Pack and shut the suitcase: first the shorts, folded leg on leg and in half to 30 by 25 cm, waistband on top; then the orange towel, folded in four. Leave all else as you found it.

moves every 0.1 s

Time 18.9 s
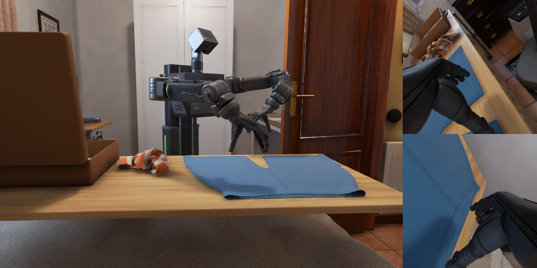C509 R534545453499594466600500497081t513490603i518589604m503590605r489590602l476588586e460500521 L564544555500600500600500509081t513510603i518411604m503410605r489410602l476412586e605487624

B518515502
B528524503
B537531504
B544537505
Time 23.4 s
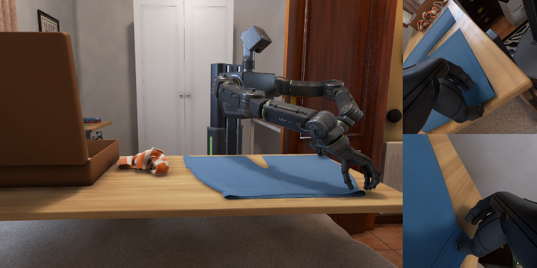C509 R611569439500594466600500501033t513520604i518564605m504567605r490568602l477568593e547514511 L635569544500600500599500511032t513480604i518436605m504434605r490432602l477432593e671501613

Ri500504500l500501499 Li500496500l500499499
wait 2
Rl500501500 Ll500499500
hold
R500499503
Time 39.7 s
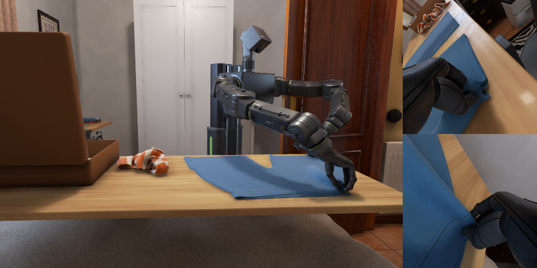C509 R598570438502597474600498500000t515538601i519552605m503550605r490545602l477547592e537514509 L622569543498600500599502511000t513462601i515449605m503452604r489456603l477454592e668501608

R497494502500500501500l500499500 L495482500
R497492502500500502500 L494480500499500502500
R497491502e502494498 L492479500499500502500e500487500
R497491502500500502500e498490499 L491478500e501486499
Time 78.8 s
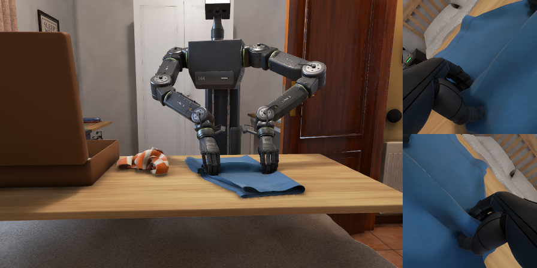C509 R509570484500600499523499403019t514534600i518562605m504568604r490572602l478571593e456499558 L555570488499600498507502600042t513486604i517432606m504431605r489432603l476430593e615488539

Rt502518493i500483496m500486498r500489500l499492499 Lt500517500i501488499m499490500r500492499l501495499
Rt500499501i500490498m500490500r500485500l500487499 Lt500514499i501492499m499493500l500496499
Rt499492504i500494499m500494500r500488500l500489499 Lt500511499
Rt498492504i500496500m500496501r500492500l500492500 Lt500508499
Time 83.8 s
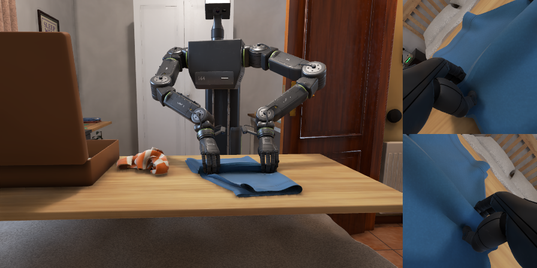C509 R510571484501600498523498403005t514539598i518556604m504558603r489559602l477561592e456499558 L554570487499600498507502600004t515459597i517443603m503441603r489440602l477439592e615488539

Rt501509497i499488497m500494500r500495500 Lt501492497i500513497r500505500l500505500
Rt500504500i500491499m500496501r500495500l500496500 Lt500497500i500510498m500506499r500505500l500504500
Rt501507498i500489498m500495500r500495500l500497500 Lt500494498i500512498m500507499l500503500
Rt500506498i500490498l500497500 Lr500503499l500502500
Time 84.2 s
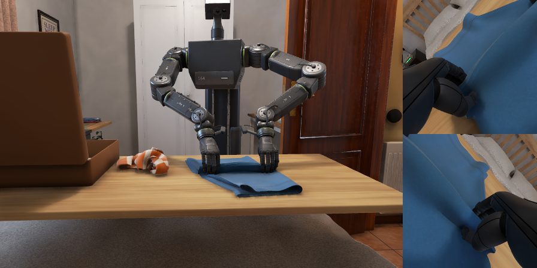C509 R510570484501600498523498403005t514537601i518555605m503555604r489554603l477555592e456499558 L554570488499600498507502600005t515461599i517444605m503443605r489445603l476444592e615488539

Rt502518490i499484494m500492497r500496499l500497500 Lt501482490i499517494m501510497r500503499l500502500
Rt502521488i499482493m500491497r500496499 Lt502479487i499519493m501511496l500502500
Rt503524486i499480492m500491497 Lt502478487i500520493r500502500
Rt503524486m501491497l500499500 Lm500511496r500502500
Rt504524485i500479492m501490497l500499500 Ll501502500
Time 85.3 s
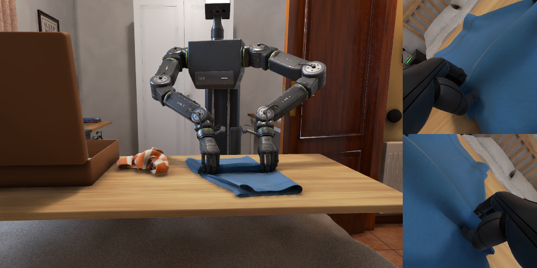C509 R510570484501600498524498403003t514538601i515555605m504553605r489551603l476550592e456499558 L554570488499600498507502600002t516460600i518444605m503446605r489449602l477449592e615488539

Lt502477485m501512495r501503499l500501500
Li498522491
Rl500499500
Lr500502500
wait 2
R498500501 L502501502
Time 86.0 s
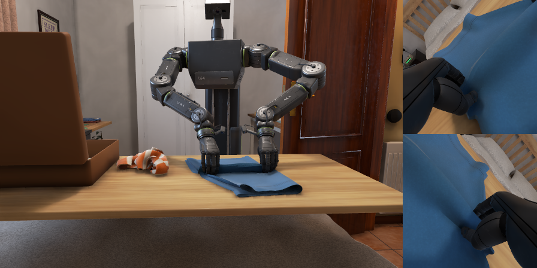C509 R510570484501600498524498403003t515538601i516555605m503552605r489551603l476549592e456499558 L554570488499600498507502600002t516459600i513445604m503446605r490450603l477450592e615488539

R498496501 L502497501
R499491500i501476490 L502492501
R499486500m501489495e493488495 L501487501e504488498
R499482501r500497499e492486494 L501482501
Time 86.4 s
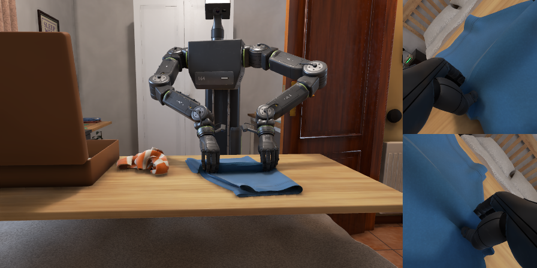C509 R510569484501600499524499403003t515538601i515555605m503552605r489550603l476549592e454498557 L555568488499600499507501600000t516459600i513445605m503448604r490451603l477450592e616486539

R498479501500501501500 L500479501
R498478501 L500478501
R498477500 L500477501t502477485
R499476500500501500500 L501476500501500499500
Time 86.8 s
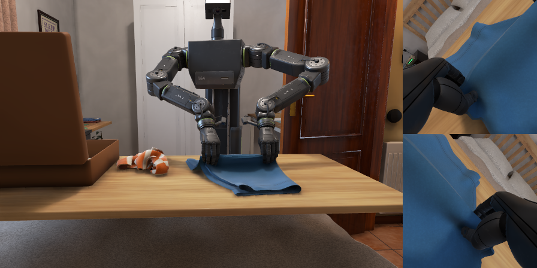C509 R510562484500600499523499403002t515538601i514555605m503552605r489550603l476549592e451494556 L554562488499600499507501600000t516459600i513445605m503448604r490451603l477450592e618482539

R498475500 L501475500m501510496
R498475500501501500500 L501475500i504522492
R498475500t503526483 L500476500
R499476501501501500500 L500476500500500500500r500501500
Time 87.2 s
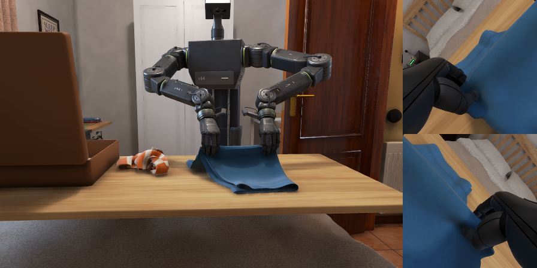C509 R510552483500600499522499403002t515538601i514555605m503552605r489549603l476549592e449490555 L555552487500600499507501600000t518459600i518445605m504448605r490451603l477450592e620478539

R500477501e495484495 L500478501t500476484i499523491m500510496r500502500l500501500
R499479501e495484495 L500479501m500510496
R499481501 L500481501500501500500
R499484501 L500484501l500501500
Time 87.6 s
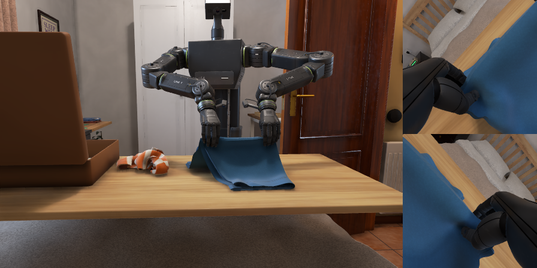C509 R510545483500600500522500402002t515538601i514555605m503552605r489549603l476549592e447486554 L555545487500600500508500600000t518459600i515445605m503450605r490452603l477451592e622476540

R499487501 L499487501m501510496
R499492501 L500492501t501475484i502523491
R499496501
L500499501r500501499
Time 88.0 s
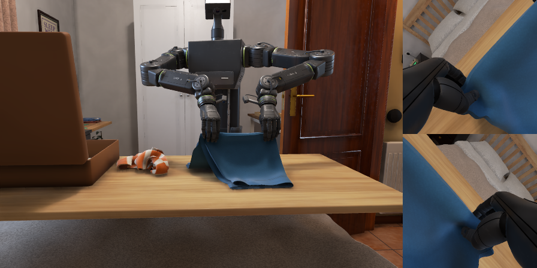C509 R510541483500600500522500402002t515538601i514555605m503552605r489549603l476549592e446484553 L555541487500600500509500600000t518459600i514445605m504450605r490452603l477451592e623474541

Li503524490m500510495l500501500
Lr500501500
hold
R498497501 L500497501
R498492501 L500492501
R498486501 L500486501e501490499
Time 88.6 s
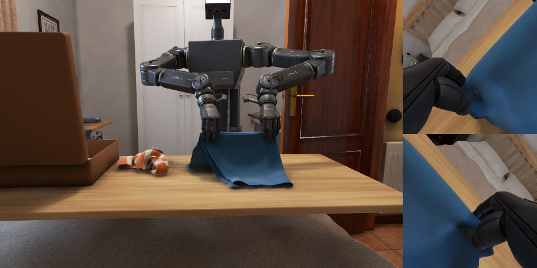C509 R510540483500600500522500402002t515538601i514555605m503552605r489549603l476549592e446483553 L555540487500600500509500600000t518459600i513445605m503450605r490453603l477452592e623474541

R498482501 L500482501
R498479501 L500479501
R498477501 L499476501
R498474500 L499474500
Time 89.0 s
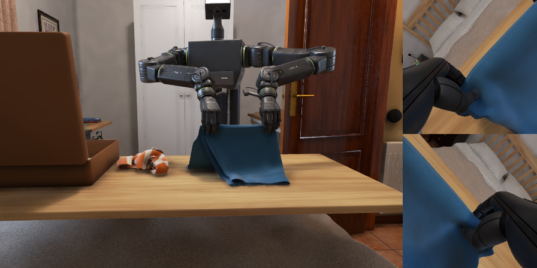C509 R510534483500600500522500402002t515538601i514555605m503552605r489549603l476549592e445480553 L555533487500600500509500600000t518459600i513445605m503450605r490453603l477452592e624471541

R497472500 L499473500501499500500
R497471500 L499471499
R496470500500500500500e496479497 L499470499
R496470501 L498469499
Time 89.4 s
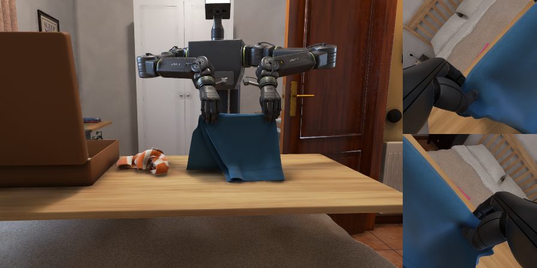C509 R509524483500600500522500402002t515538601i514555605m503552605r489549603l476549592e443476552 L554524486499600500508500600000t518459600i513445605m503450605r490453603l477452592e625467541

R495469500 L498469499
R493468499 L495468498
R490466498 L493467497500500499500
R486466496 L488466495
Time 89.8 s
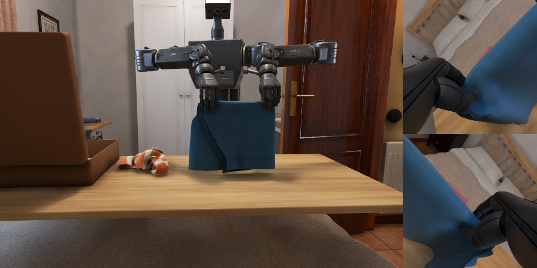C509 R508513482500600500522500403002t515538601i514555605m503552605r489549603l476549592e442470551 L553513485500600501508499600000t518459600i513445605m503450605r490453603l477452592e624464541

R482465495e496487499 L484465493e487480487
R479467494500501500500e492480502 L480466492e483472485
R476469493e490478502 L478469491500500500500e481469484
R474474493 L476474492499501500500e479469485
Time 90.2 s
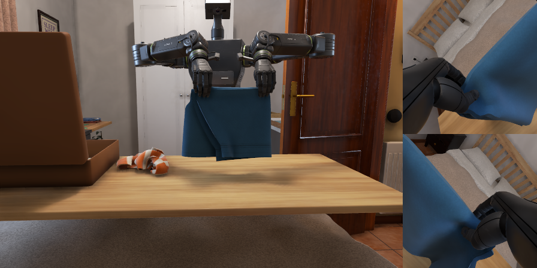C509 R503503480500600500522500402002t515538601i514555605m503552605r489549603l476549592e438464552 L548503483500600501509499600000t518459600i513445605m503450605r490453603l477452592e619457536

R474479493500502500500 L476479492e478472486
R473483494 L475483492e476474486
R473487494 L475486492500500500500e474477486
R471489494 L473489492e473476487
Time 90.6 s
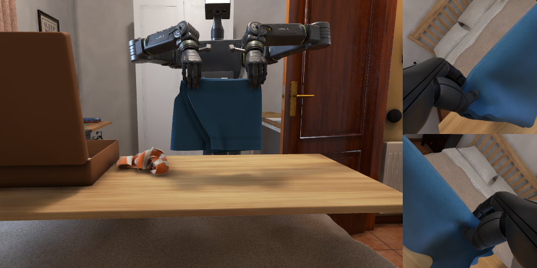C509 R494496477500600500521500402002t515538601i514555605m503552605r489549603l476549592e435461554 L539496479500600500510500600000t518459600i513445605m503450605r490453603l477452592e612449532

R470490494 L472491493e471476488
R469491494 L471492493e470476489
R469492494 L471492493e470479490
R469494494499501501500 L472493493499500500500e470484490
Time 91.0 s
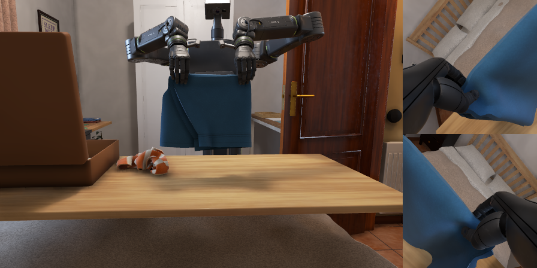C509 R484493475500600500521500402002t515538601i514555605m503552605r489549603l476549592e431459556 L529493477500600501510499599000t518459600i513445605m503450605r490453603l477452592e603441528

R470495495 L472494494
R471497495 L474496494
R473498496500501500500 L475498495
R474499496 L477499495500500500500
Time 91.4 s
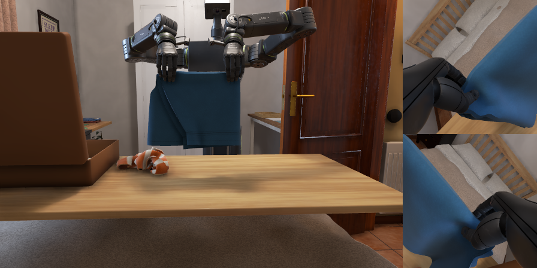C509 R475491473500600500520500402002t515538601i514555605m503552605r489549603l476549592e428459558 L520491474500600501511499599000t518459600i513445605m503450605r490453603l477452592e594439525

R477499497 L479499496
R482499498 L484499497
R488500499 L491500499499500500500
hold
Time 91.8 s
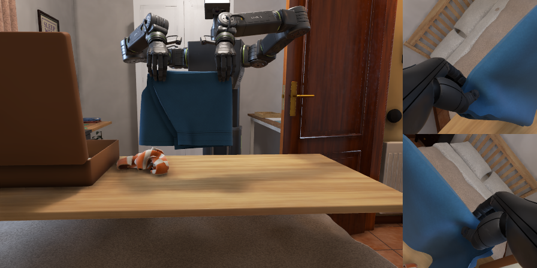C509 R469491471500600500520500402002t515538601i514555605m503552605r489549603l476549592e426460559 L514491473500600501511499599000t518459600i513445605m503450605r490453603l477452592e588439523

R498500501
hold
L501500501
hold
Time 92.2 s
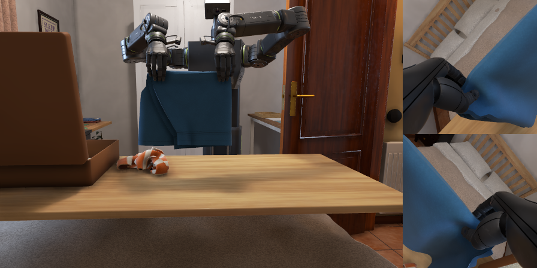C509 R468491471500600500520500402002t515538601i514555605m503552605r489549603l476549592e426460559 L514491473500600500511500599000t518459600i513445605m503450605r490453603l477452592e588439523

hold
hold
hold
hold
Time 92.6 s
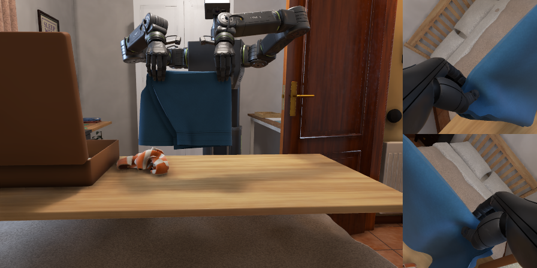C509 R468491471500600500520500402002t515538601i514555605m503552605r489549603l476549592e426460559 L513491473500600500511500599000t518459600i513445605m503450605r490453603l477452592e588439523

hold
hold
hold
hold
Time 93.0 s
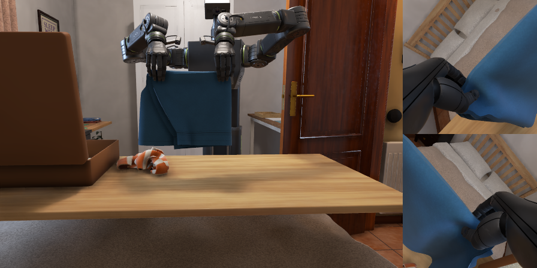C509 R468491471500600500520500402002t515538601i514555605m503552605r489549603l476549592e426460559 L513491473500600500511500599000t518459600i513445605m503450605r490453603l477452592e588439523

hold
hold
hold
hold
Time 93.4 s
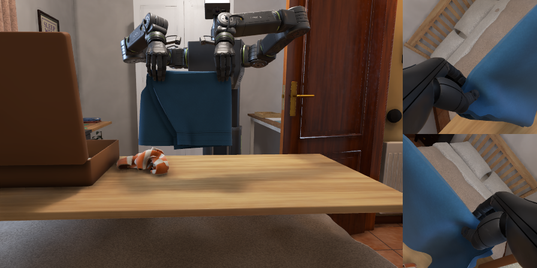C509 R468491471500600500520500402002t515538601i514555605m503552605r489549603l476549592e426460559 L513491473500600500511500599000t518459600i513445605m503450605r490453603l477452592e588439523

hold
hold
hold
hold
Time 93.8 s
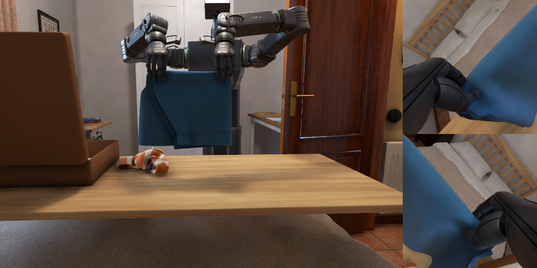C509 R468491471500600500520500402002t515538601i514555605m503552605r489549603l476549592e426460559 L513491473500600500511500599000t518459600i513445605m503450605r490453603l477452592e588439523

hold
hold
hold
hold
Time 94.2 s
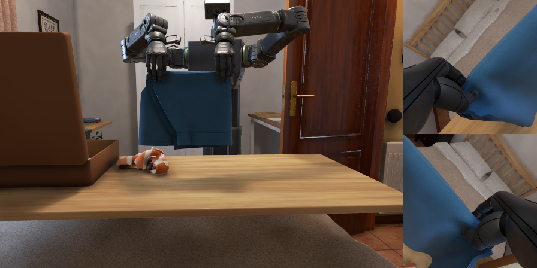C509 R468491471500600500520500402002t515538601i514555605m503552605r489549603l476549592e426460559 L513491473500600500511500599000t518459600i513445605m503450605r490453603l477452592e588439523

hold
hold
hold
hold
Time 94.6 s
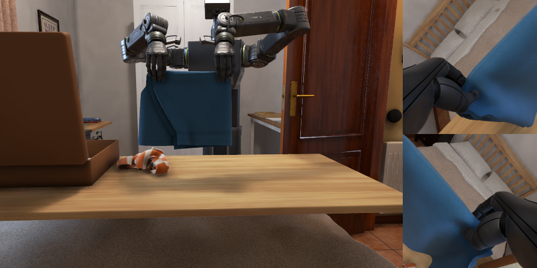C509 R468491471500600500520500402002t515538601i514555605m503552605r489549603l476549592e426460559 L513491473500600500511500599000t518459600i513445605m503450605r490453603l477452592e588439523

hold
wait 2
B501497500
B504489500
B507478500
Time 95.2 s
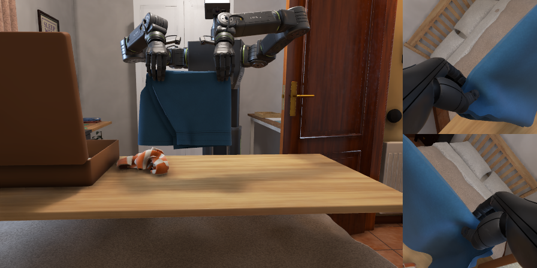C509 R467491471500600500520500402002t515538601i514555605m503552605r489549603l476549592e424460559 L513491473499600500511500599000t518459600i513445605m503450605r490453603l477452592e586439523

B511467501
B514456501
B517447501
B519441501
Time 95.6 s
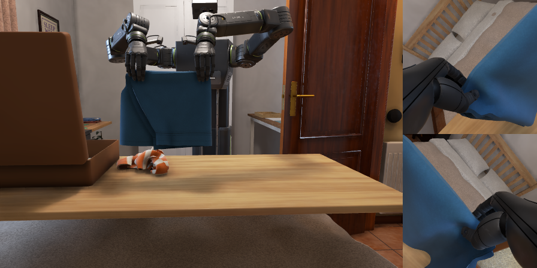C509 R453491470500600500520500402002t515538601i514555605m503552605r489549603l476549592e406460558 L498491472500600500511500599000t518459600i513445605m503450605r490453603l477452592e568439522

B521437501
B521434502
B521433502
B521435501
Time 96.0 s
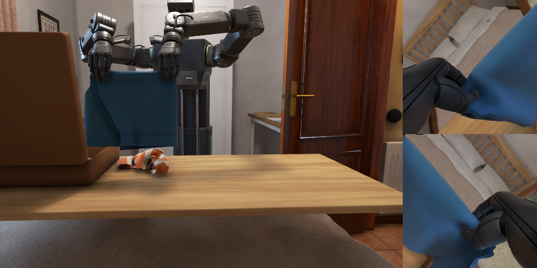C509 R422491469500600500521500402002t515538601i514555605m503552605r489549603l476549592e379460556 L467491471500600500511500599000t518459600i513445605m503450605r490453603l477452592e541439522

B520439501
B518444501
B516451501
B513461501
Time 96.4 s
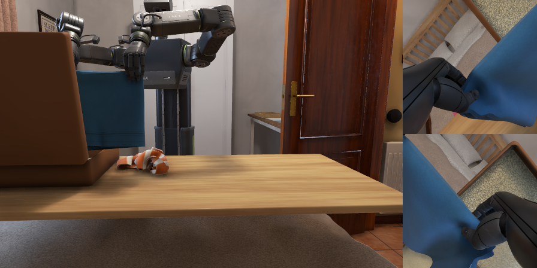C509 R397491468501600500521500402002t515538601i514555605m503552605r489549603l476549592e355460555 L442491469500600500510500599000t518459600i513445605m503450605r490453603l477452592e517439520

B510471501
B506482500
hold
hold
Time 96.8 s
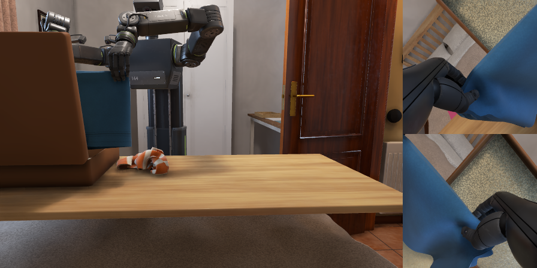C509 R388491467501600500521500402002t515538601i514555605m503552605r489549603l476549592e346460554 L434491469500600500510500599000t518459600i513445605m503450605r490453603l477452592e508439520

hold
hold
hold
hold
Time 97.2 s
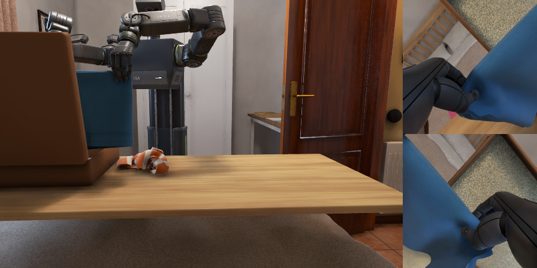C509 R390491467500600500521500402002t515538601i514555605m503552605r489549603l476549592e346460554 L435491469500600500510500599000t518459600i513445605m503450605r490453603l477452592e508439520

hold
hold
hold
R501500502500500500500 L501500502500500500500
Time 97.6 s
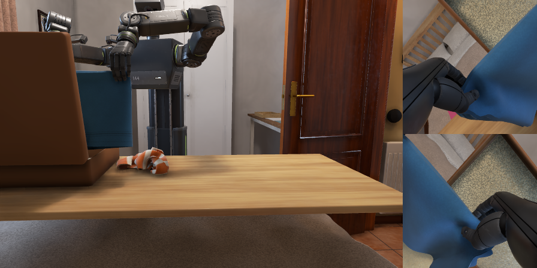C509 R389491467500600500521500402002t515538601i514555605m503552605r489549603l476549592e346460554 L435491469500600500510500599000t518459600i513445605m503450605r490453603l477452592e508439520

hold
hold
hold
hold
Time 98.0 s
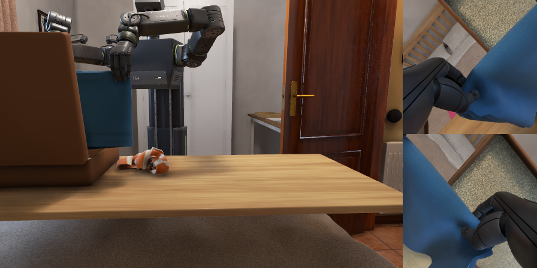C509 R389491467500600500521500402002t515538601i514555605m503552605r489549603l476549592e346460554 L434491469500600501511499599000t518459600i513445605m503450605r490453603l477452592e508439520

hold
hold
hold
hold
hold
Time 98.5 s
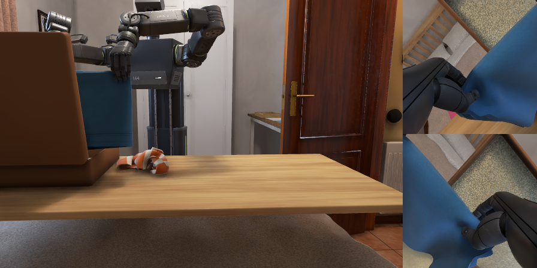C509 R390491467500600500521500402002t515538601i514555605m503552605r489549603l476549592e346460554 L434491469500600501511499599000t518459600i513445605m503450605r490453603l477452592e508439520

hold
hold
hold
hold
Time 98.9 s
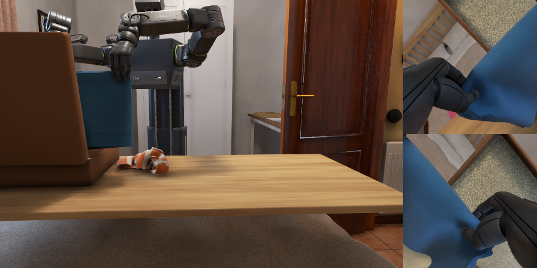C509 R390491467500600500521500402002t515538601i514555605m503552605r489549603l476549592e346460554 L434491469500600501511499599000t518459600i513445605m503450605r490453603l477452592e508439520

R498500501 L500501501
R494500501 L495501501
R488500501 L489501500
R483501501 L484500500
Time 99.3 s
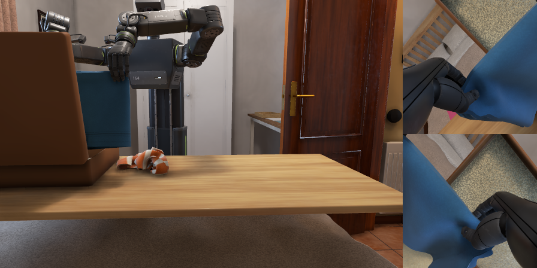C509 R388491467500600500521500402002t515538601i514555605m503552605r489549603l476549592e345460555 L432491469500600501510499599000t518459600i513445605m503450605r490453603l477452592e507439520

R479501500 L480500500
R476501500 L478500500
R475500500 L476500500e475493498
R475500500 L476500500499500500500e472488500
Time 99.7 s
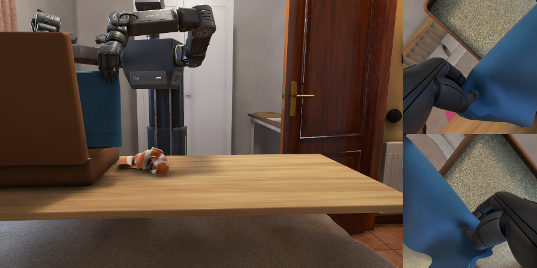C509 R380491467500600500521500402002t515538601i514555605m503552605r489549603l476549592e343460556 L425491468500600501511499599000t518459600i513445605m503450605r490453603l477452592e500439518

R474500500 L475500500e471490500
R472500500 L474500500e471494500
R472500499499501501500 L473500499
R471501499 L473501498
